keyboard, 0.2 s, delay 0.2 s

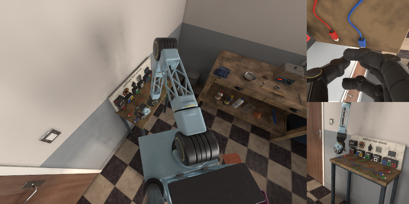R -156 1050 475, -59 77 -24, 66 30 -68, 20, tips 0 -29 176, 30 -16 151, 0 14 178, -30 -19 145. Base. Head -13 58. Camera 1140, 0 85 52, 100 0 0

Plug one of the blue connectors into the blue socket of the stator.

> s1
